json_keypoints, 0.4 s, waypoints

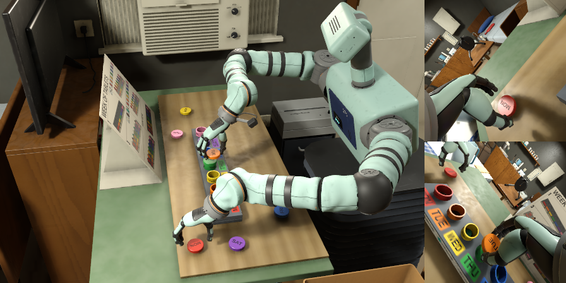R 564 44 97, -1 -1 -100, 98 20 -1, 37, tips 13 15 105, 18 64 105, 3 64 105. L 659 326 47, 0 0 -100, -100 9 0, 58, tips 13 -4 105, 18 -75 106, 4 -75 105. Base. Camera 734 1069 871, -13 -81 -57, -99 17 -1
{"right": {"points": [564.9, 44.3, 217.0, 536.0, 37.9, 97.2, 591.6, 49.5, 96.7], "thumb": [12.6, 14.5, 104.6], "index": [17.9, 63.8, 105.2], "middle": [3.2, 64.1, 104.8]}, "left": {"points": [659.1, 325.8, 167.2, 620.4, 329.4, 47.2, 698.2, 322.2, 47.3], "thumb": [12.9, -4.0, 104.8], "index": [18.1, -74.7, 105.5], "middle": [3.5, -74.8, 105.3]}, "base": [0.0, 0.0, 0.000]}

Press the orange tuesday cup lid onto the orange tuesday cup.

{"right": {"points": [572.5, 136.0, 211.8, 552.1, 130.6, 91.8, 593.1, 141.1, 91.8], "thumb": [13.8, 24.7, 102.4], "index": [17.1, 56.6, 104.1], "middle": [3.5, 60.2, 103.9]}, "left": {"points": [659.1, 325.8, 167.2, 620.2, 329.4, 47.1, 698.4, 322.1, 47.2], "thumb": [13.0, -3.3, 104.8], "index": [18.1, -74.9, 105.5], "middle": [3.6, -75.3, 105.3]}}
